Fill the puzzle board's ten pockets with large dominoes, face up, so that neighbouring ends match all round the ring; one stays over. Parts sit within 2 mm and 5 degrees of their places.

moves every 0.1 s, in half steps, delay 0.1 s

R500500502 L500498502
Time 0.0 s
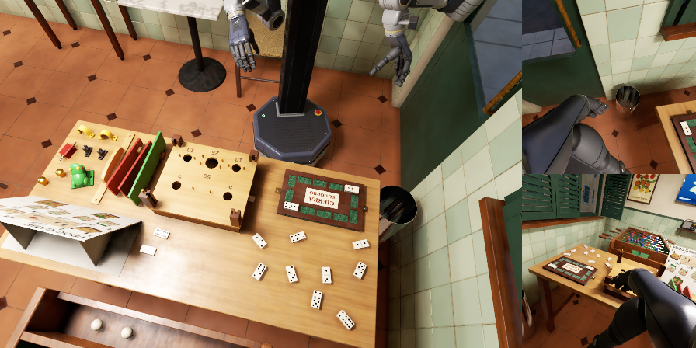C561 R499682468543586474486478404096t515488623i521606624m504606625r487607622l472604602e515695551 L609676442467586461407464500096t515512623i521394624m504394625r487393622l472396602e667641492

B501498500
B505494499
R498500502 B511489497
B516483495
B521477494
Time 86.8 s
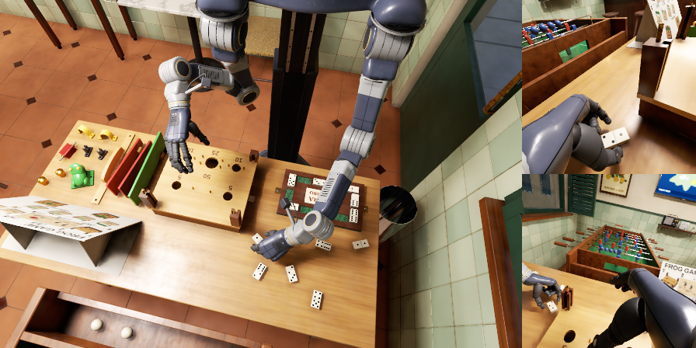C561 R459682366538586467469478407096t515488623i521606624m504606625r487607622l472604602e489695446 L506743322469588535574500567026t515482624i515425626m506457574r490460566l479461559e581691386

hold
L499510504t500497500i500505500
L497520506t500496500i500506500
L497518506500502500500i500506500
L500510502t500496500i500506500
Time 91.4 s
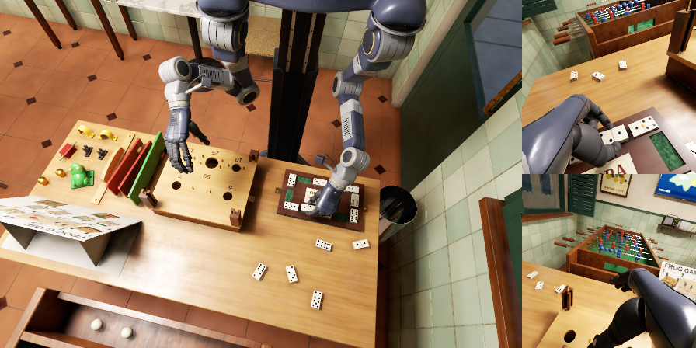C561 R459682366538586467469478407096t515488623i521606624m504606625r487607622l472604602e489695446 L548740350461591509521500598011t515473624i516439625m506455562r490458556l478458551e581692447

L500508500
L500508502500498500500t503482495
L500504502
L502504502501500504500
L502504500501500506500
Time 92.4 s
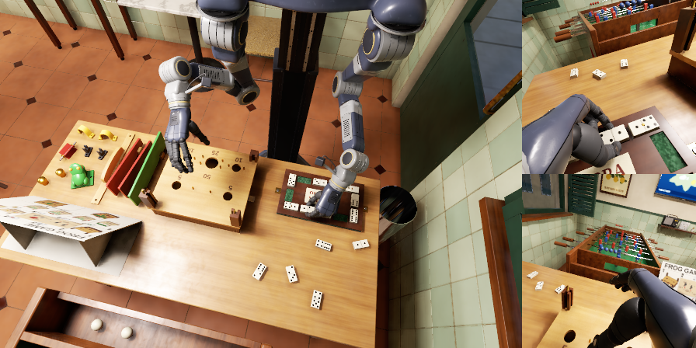C561 R459682366538586467469478408096t515488623i521606624m504606625r487607622l472604602e489695446 L548743350458591509519500598011t516473624i516439625m506455562r490458556l478458551e581692448

hold
hold
Lt501486496i502512496
Lt500495499i500504499
Lt500501500i500499500
Lt500502500i500498500
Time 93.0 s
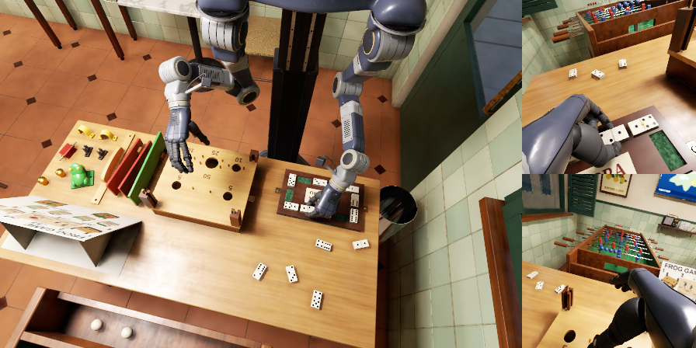C561 R459682366538586467469478407096t515488623i521606624m504606625r487607622l472604602e489695446 L547743350458590509521500598013t516475624i515438626m506455562r490458556l478458551e581692447

Lt500503500i500497500
Lt500504500i499496500
Lt500510500i500486500m500501505r500501502l501502504
Lt499511500i499484500m500501504r500502506l500501503
Lt499508500i500485499m500501508r500500505l501502506
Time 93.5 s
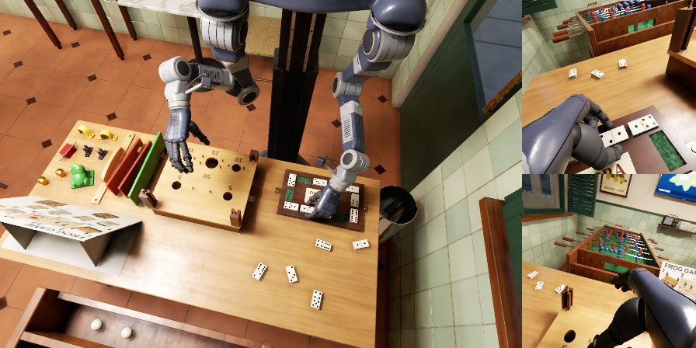C561 R459682366538586467469478407096t515488623i521606624m504606625r487607622l472604602e489695446 L547743350458590509521500598023t516481624i515431625m506456565r490458557l478459553e581692447

Lt499500500i500490499m500500506r500501503
Li500498500m500500506r500500502l500500503
L502498500t500497500i500504501m500500504r500500502l500500502
L502492500t500496500i500506501r500500502l500500502
L501474496500498500500i500505500r500500502
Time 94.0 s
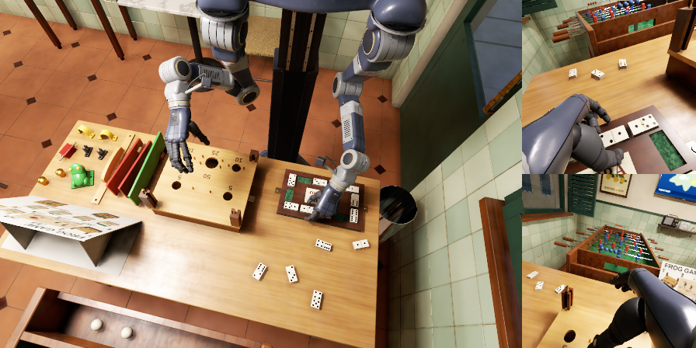C561 R459682366538586467469478407096t515488623i521606624m504606625r487607622l472604602e489695446 L548742350459591509521500598029t515483624i515423626m506456573r490459563l478461558e581692447

L500456488500492500500m500500501r500500502
L501456468500480502500r500500502
L502464452500470502500r500501501
L504476442500464502500r500501501
L504486438500460502500
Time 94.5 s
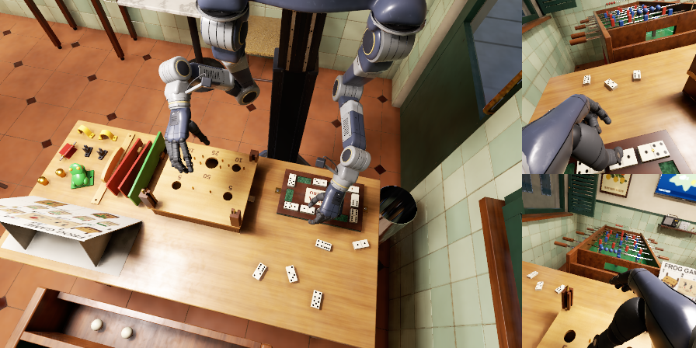C561 R459682366538586467469478408096t515488623i521606624m504606625r487607622l472604602e489695446 L548732339456590501500499600026t515482624i515425625m506456574r490460566l479461559e581694442

L504492438500460500500
L502494440500462500500
L502498440498462502500
L502500440498460502500
L502500440500460502500
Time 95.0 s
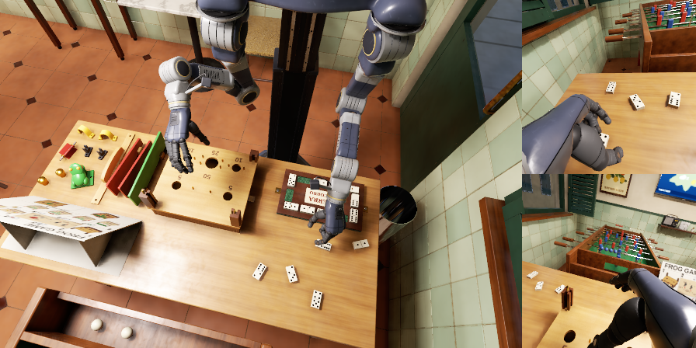C561 R459682366538586467469478407096t515488623i521606624m504606625r487607622l472604602e489695446 L549732321459590484464500593026t515482624i515425625m506456574r490460566l479461559e584697429

L502498440500460502500
L502498440500460502500
L502498440498462500500
L502500440498462500500
L502500440498460502500
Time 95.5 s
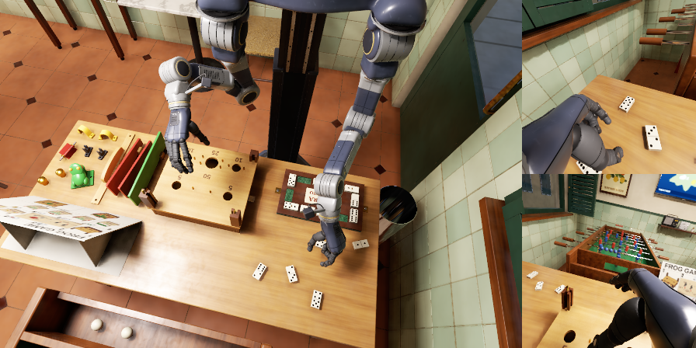C561 R459682366538586467469478407096t515488623i521606624m504606625r487607622l472604602e489695446 L549732305466589471436500577026t515482624i515425625m506456574r490460566l479461559e588697412

L500502439500460502500
L500504439500462502500e487472409
L502506440498462500500
L502512440498460500500
L500520441498462502500
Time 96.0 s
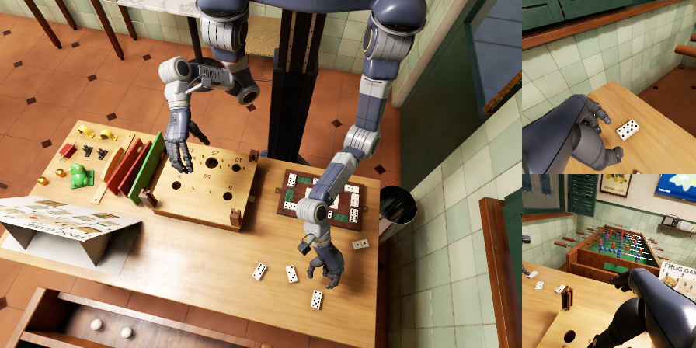C561 R459682366538587467469478407096t515488623i521606624m504606625r487607622l472604602e489695446 L550734286479589458411500545026t515482624i515425625m506456574r490460566l479461559e582689383

L500528449500468502500
L501536468500480500500
L502538486500490500500
L502526498500496500500
hold
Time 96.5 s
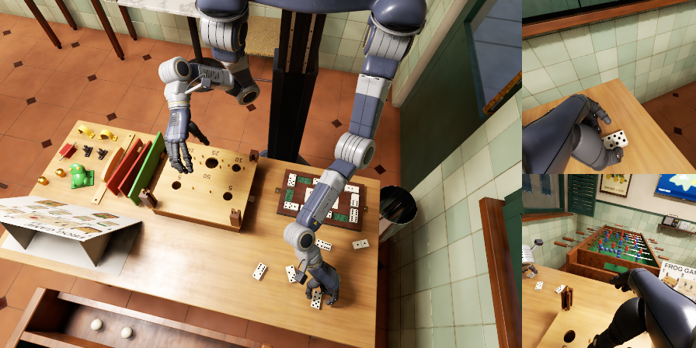C561 R459682366538586467469478407096t515488623i521606624m504606625r487607622l472604602e489695446 L550743277487588455404500528026t515482624i515425625m506456574r490460566l479461559e573681372

hold
hold
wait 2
L497508504t500495500i500504500
L495518505
L497516504i500504500
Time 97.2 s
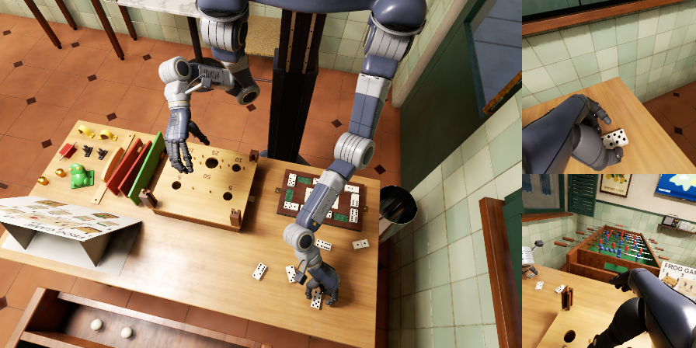C561 R459682366538586467469478407096t515488623i521606624m504606625r487607622l472604602e489695446 L550744278487588455404500528023t515480624i515427625m506456574r490460566l479461559e572680372

L500510502t500496500i500504500
Lt500496500i500504500
Lt500496500i500504500
Lt500496500i500504500
Lt500495500i500504500
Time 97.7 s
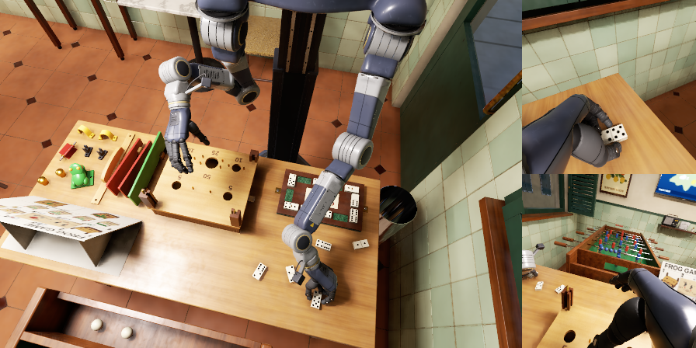C561 R459682366538586467469478407096t515488623i521606624m504606625r487607622l472604602e489695446 L549746278487588455404500529015t516474625i515432625m506456574r490460566l479461559e571680371

Li500504500
Lt499500500i499500500
L502496502t500494498i501506498m500500499r500500499
L502482502t501487496i502513496m500500497r500500497l500500498
L501466504500502500500t502483495i503517495l501500497
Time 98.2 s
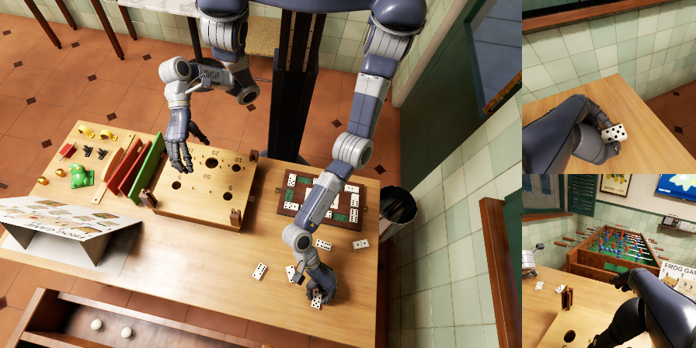C561 R459682366538586467469478407096t515488623i521606624m504606625r487607622l472604602e489695446 L549746278487588455404500529011t515471624i515435625m506456574r490460566l479461559e572680372

L500452512500510500500m500500497r500500497
L498446522500520500500t501484495m500500497r500500497l501499498
L497454530500530500500m500500497l500500498
L496468536500536500500m500500497r500500497l500500498
L496480538500536500500
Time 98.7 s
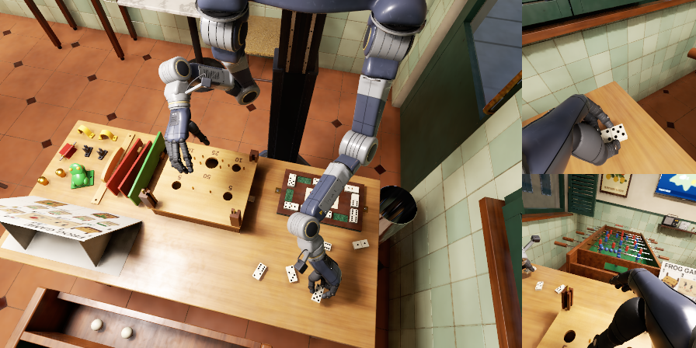C561 R459682366538586467469478407096t515488623i521606624m504606625r487607622l472604602e489695446 L548734283479589459411500545009t515470624i516436625m507456569r491460561l479460555e582688382

L494486536500536500500t502484495m500500497r500500497l500499498
L494490536500538498500
L496492536500538498500
L496494536500536500500m500500497r499499498l500499498
L494496536500536500500
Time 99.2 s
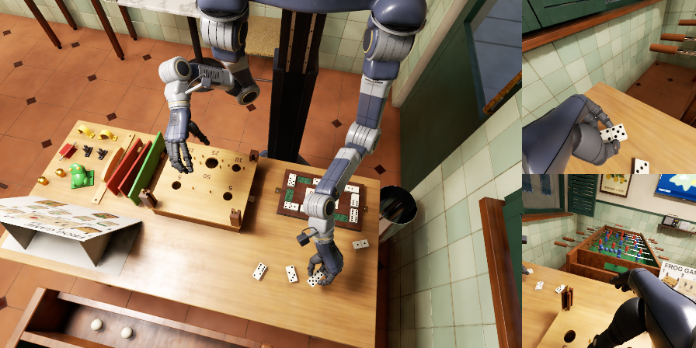C561 R459682366538586467469478407096t515488623i521606624m504606625r487607622l472604602e489695446 L547731293467589469432500573009t515470624i516436625m507456566r491460558l479459553e588694397

L494498536500538500500
L494498536500538500500m500499499r500498499
L496498536500538500500
L494498536500538498500
L494498536500536498500
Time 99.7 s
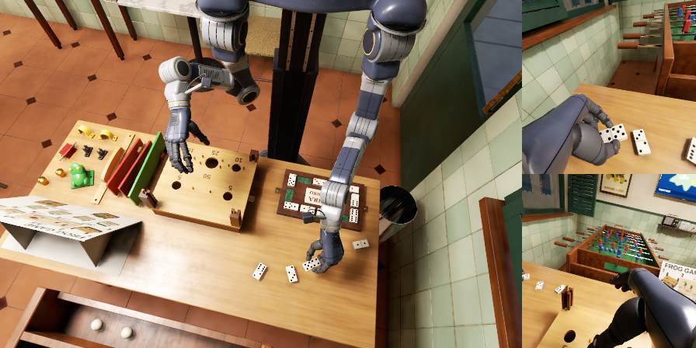C561 R459682366538586467469478407096t515488623i521606624m504606625r487607622l472604602e489695446 L545730303459589482461500592009t515470624i516436625m507455563r490458556l478459551e589697408

L494500536500536500500
L494500536500538500500
L494498536500538498500
L494500536500538498500
L492500535500538498500
